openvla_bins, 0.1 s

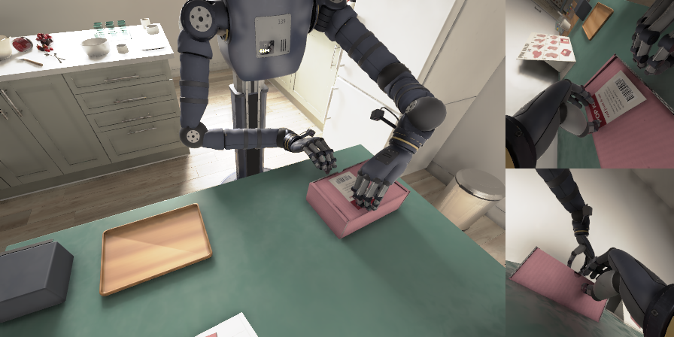R 224 -5 703, 44 82 -36, 16 -47 -87, 16, tips 15 31 124, 21 62 126, 4 62 125, -12 62 122, -28 64 109. L 290 70 599, 8 84 54, 89 -30 34, 38, tips 14 -20 124, 21 -72 125, 4 -74 125, -13 -75 122, -28 -77 109. Base. Camera 1419, 0 -72 -70

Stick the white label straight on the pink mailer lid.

129 133 132 129 129 129 42 128 128 128 128 128 128 128 128 128 128 128 128 128 128 128 128 128 128 128 128 128 101 128 128 128 128 128 128 128 128 128 128 128 128 128 128 128 128 128 128
